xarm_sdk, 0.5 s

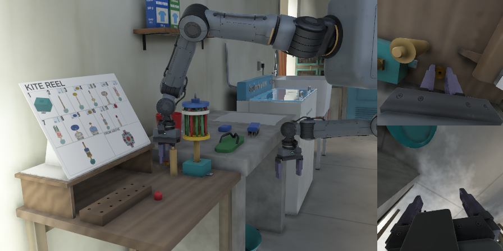R 389 51 598, 0 0 -100, 0 -100 0, 94. L 370 612 738, -7 5 -100, 61 79 0, 27. Base. Camera -897 925 1147, 93 -30 -21, -31 -95 -3
right.set_servo_cartesian([388.5, 50.8, 598.3, 180.0, 0.0, 0.0])
right.set_gripper_position(850)
left.set_servo_cartesian([370.0, 612.4, 738.4, 180.0, -5.0, 142.1])
left.set_gripper_position(242)
base.move(0.0, 0.0, 0.0)

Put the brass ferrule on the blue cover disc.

right.set_servo_cartesian([388.6, 51.5, 598.5, 180.0, 0.0, 0.0])
left.set_servo_cartesian([365.4, 608.4, 850.3, 180.1, -5.0, 142.1])
left.set_gripper_position(0)
base.move(-0.2, 0.0, 0.0)
